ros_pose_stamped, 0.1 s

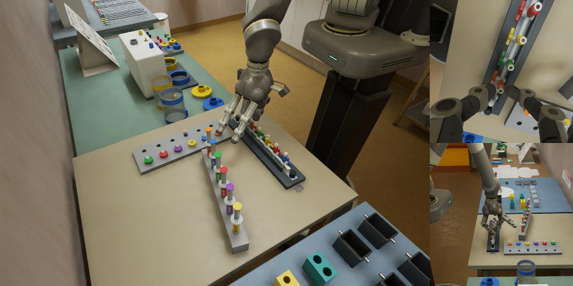R 415 82 88, 0 -1 -100, 90 44 0, 15, tips 0 -21 176, 30 124 157, 0 18 178, -30 125 157. Base. Camera 727 634 599, -22 -68 -70, -94 34 -4
pose: {position: {x: 0.4147, y: 0.0818, z: 0.0883}, orientation: {x: 0.528, y: 0.849, z: -0.002, w: 0.003}}
gripper: {position: 0.0153}
thumb: {thumb_x: 0.0000, thumb_y: -0.0207, thumb_z: 0.1762}
index: {index_x: 0.0303, index_y: 0.1245, index_z: 0.1572}
middle: {middle_x: 0.0000, middle_y: 0.0180, middle_z: 0.1781}
ring: {ring_x: -0.0303, ring_y: 0.1246, ring_z: 0.1571}
base: {forward: 0.0000, left: 0.0000, turn_left: 0.000}

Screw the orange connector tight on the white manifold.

pose: {position: {x: 0.4140, y: 0.0817, z: 0.0806}, orientation: {x: 0.385, y: 0.923, z: -0.005, w: 0.000}}
gripper: {position: 0.0155}
thumb: {thumb_x: 0.0000, thumb_y: -0.0202, thumb_z: 0.1762}
index: {index_x: 0.0303, index_y: 0.1249, index_z: 0.1573}
middle: {middle_x: 0.0000, middle_y: 0.0176, middle_z: 0.1780}
ring: {ring_x: -0.0303, ring_y: 0.1246, ring_z: 0.1574}
base: {forward: -0.0002, left: 0.0000, turn_left: 0.000}
